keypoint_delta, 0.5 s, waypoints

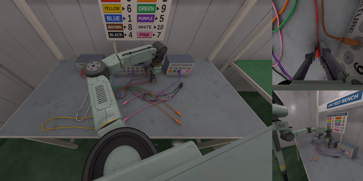R 132 508 506, 0 100 0, -22 0 97, 11. Base. Head -18 52. Camera 527, 0 79 62, 100 0 0

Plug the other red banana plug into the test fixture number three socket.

R480430490500500512500500488 B500500500
